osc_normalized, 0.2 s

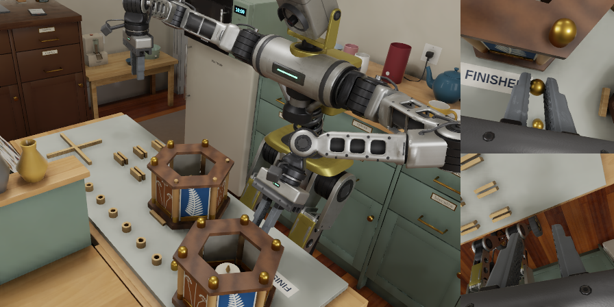R 364 -365 232, 0 0 -100, -18 -98 0, 34. L 447 262 110, 50 0 -86, 0 -100 0, 16. Base. Camera 1009 726 735, -60 -61 -52, -75 66 8

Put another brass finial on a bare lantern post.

[0.000, 0.000, 0.000, 0.000, 0.000, 0.000, 0.39, -0.001, -0.244, 0.136, 0.000, 0.000, 0.000, 0.86, 0.000, 0.000, 0.000]
